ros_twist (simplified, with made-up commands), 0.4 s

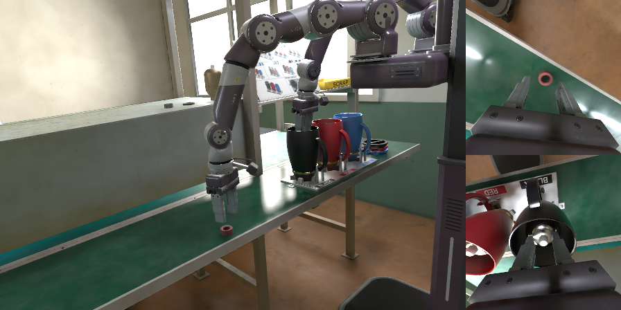R 347 143 948, 17 -1 -99, 0 100 -1, 36. L 260 597 809, -1 -1 -100, -34 94 0, 53. Base. Camera -418 1100 1197, 75 -61 -25, -64 -76 -9

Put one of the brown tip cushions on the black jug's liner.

right_twist: {linear: {x: 0.031, y: -0.061, z: 0.116}, angular: {x: 0.01, y: 0.03, z: -0.07}}
right_gripper: {position: 0.039}
left_twist: {linear: {x: -0.003, y: 0.011, z: -0.077}, angular: {x: 0.00, y: 0.00, z: 0.00}}
left_gripper: {position: 0.053}
cmd_vel: {linear: {x: 0.000, y: 0.000}, angular: {z: 0.000}}
